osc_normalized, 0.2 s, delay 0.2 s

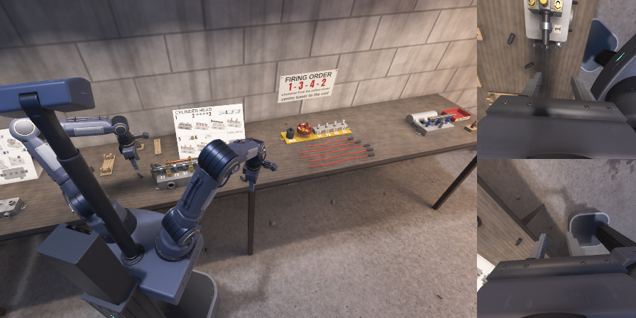R 381 -387 186, 0 0 -100, -100 -1 0, 40. L 351 198 208, 2 -2 -100, -86 -50 0, 60. Base. Camera -348 -550 1037, 70 22 -68, 28 -96 -2

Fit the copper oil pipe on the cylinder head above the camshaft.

[0.002, 0.001, -0.001, 0.000, 0.000, 0.000, 0.28, -0.013, 0.021, 0.002, 0.011, 0.000, 0.000, -0.08, 0.000, 0.000, 0.000]
